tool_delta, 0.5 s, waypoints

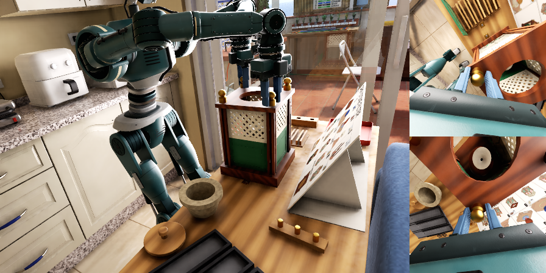R 163 252 728, -1 100 1, 85 0 53, 34. L 113 253 948, 0 100 0, 23 0 -97, 34. Base. Camera 536, -5 43 90, 99 12 0

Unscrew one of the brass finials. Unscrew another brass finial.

R500500500500499628500 L500500499500500629500
